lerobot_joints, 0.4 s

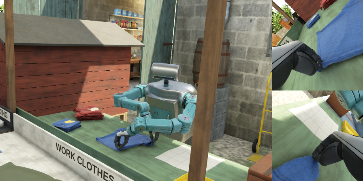R joints 98 -4 -86 84 85 -59 -5, 437 178 41, 1 -5 -100, -3 100 -5, 0, tips 16 47 121, 19 55 125, 4 53 124. L joints 90 29 -71 64 105 -62 -49, 655 116 27, 3 -12 -99, -27 95 -12, 0, tips 15 -48 121, 21 -57 125, 4 -54 124. Torso joints 167. Base. Camera 1714 1291 718, -69 -70 -20, -72 69 6
{"right_j1.pos": 98.1, "right_j2.pos": -3.6, "right_j3.pos": -86.1, "right_j4.pos": 84.0, "right_j5.pos": 85.2, "right_j6.pos": -59.4, "right_j7.pos": -5.3, "right_grip.pos": 0, "right_thumb_x.pos": 15.9, "right_thumb_y.pos": 46.8, "right_thumb_z.pos": 121.2, "right_index_x.pos": 19.4, "right_index_y.pos": 54.5, "right_index_z.pos": 124.9, "right_middle_x.pos": 3.5, "right_middle_y.pos": 53.2, "right_middle_z.pos": 124.2, "left_j1.pos": 89.8, "left_j2.pos": 29.5, "left_j3.pos": -71.3, "left_j4.pos": 63.9, "left_j5.pos": 105.0, "left_j6.pos": -62.1, "left_j7.pos": -49.5, "left_grip.pos": 0, "left_thumb_x.pos": 14.6, "left_thumb_y.pos": -47.7, "left_thumb_z.pos": 120.6, "left_index_x.pos": 21.1, "left_index_y.pos": -56.5, "left_index_z.pos": 124.9, "left_middle_x.pos": 4.2, "left_middle_y.pos": -54.4, "left_middle_z.pos": 123.9, "t1.pos": 167.1, "forward.pos": 0.0, "left.pos": 0.0, "turn_left.pos": 0.0}

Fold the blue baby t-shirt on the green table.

{"right_j1.pos": 98.0, "right_j2.pos": 4.9, "right_j3.pos": -84.2, "right_j4.pos": 93.8, "right_j5.pos": 84.4, "right_j6.pos": -54.3, "right_j7.pos": -2.6, "right_grip.pos": 0, "right_thumb_x.pos": 18.6, "right_thumb_y.pos": 63.7, "right_thumb_z.pos": 113.1, "right_index_x.pos": 19.6, "right_index_y.pos": 38.5, "right_index_z.pos": 117.4, "right_middle_x.pos": 4.4, "right_middle_y.pos": 46.1, "right_middle_z.pos": 120.5, "left_j1.pos": 93.3, "left_j2.pos": 27.5, "left_j3.pos": -73.6, "left_j4.pos": 63.5, "left_j5.pos": 102.4, "left_j6.pos": -64.6, "left_j7.pos": -45.2, "left_grip.pos": 0, "left_thumb_x.pos": 18.1, "left_thumb_y.pos": -62.8, "left_thumb_z.pos": 112.8, "left_index_x.pos": 19.6, "left_index_y.pos": -40.9, "left_index_z.pos": 117.7, "left_middle_x.pos": 4.7, "left_middle_y.pos": -48.3, "left_middle_z.pos": 120.7, "t1.pos": 166.0, "forward.pos": -0.1, "left.pos": 0.0, "turn_left.pos": 0.0}
